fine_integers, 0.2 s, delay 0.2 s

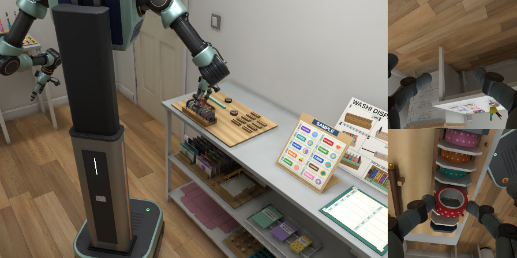R 328 -381 109, 10 15 -98, -87 49 -1, 59, tips 0 -29 147, 12 71 147, -12 23 150. L 207 477 106, -23 49 -84, -95 -28 9, 68, tips 0 34 145, 12 -71 147, -12 -32 147. Base. Camera -1207 -550 943, 83 11 -55, 16 -99 4
32787,-38138,10913,-14982,25741,1221,5887,0,-2903,14748,1151,7060,14678,-1151,2327,14994,20690,47730,10615,-22123,16964,7272,6827,0,3373,14515,1151,-7083,14707,-1152,-3245,14687,0,0,0

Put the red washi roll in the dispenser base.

32247,-38668,8691,-14366,24608,1629,4437,0,-2582,14698,1151,7063,14674,-1151,1724,14834,20637,47670,10659,-22127,16966,7266,6854,0,3368,14511,1151,-7080,14712,-1151,-3277,14736,-1,-23,0
